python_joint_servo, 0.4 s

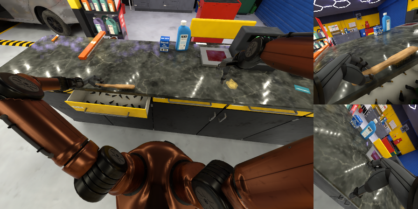R joints -36 8 -43 107 -15 28 -2, 493 -262 197, 0 0 -100, 100 0 0, 81, tips 13 -10 103, 18 89 104, 3 90 105, -11 90 102. L joints 52 37 7 83 53 54 -76, 492 429 39, 11 -62 -78, -99 2 -15, 16, tips 13 -25 104, 18 -53 105, 3 -53 105, -10 -49 102. Torso joints 223. Camera 49 8 563, 53 6 -84, 12 -99 0
right.servo_j([-0.621, 0.146, -0.756, 1.868, -0.253, 0.491, -0.029])
right.gripper.move(0.081)
right.move_thumb(0.013, -0.010, 0.103)
right.move_index(0.018, 0.089, 0.104)
right.move_middle(0.003, 0.090, 0.105)
right.move_ring(-0.011, 0.090, 0.102)
left.servo_j([0.901, 0.649, 0.117, 1.450, 0.921, 0.947, -1.327])
left.gripper.move(0.016)
left.move_thumb(0.013, -0.025, 0.104)
left.move_index(0.018, -0.053, 0.105)
left.move_middle(0.003, -0.053, 0.105)
left.move_ring(-0.010, -0.049, 0.102)
torso.move(0.223)

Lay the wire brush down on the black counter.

right.servo_j([-0.620, 0.147, -0.755, 1.867, -0.252, 0.491, -0.031])
left.servo_j([0.833, 0.725, 0.098, 1.302, 0.877, 0.962, -1.217])
left.gripper.move(0.001)
left.move_thumb(0.012, -0.042, 0.098)
left.move_index(0.017, -0.044, 0.103)
left.move_middle(0.004, -0.048, 0.103)
left.move_ring(-0.010, -0.046, 0.101)
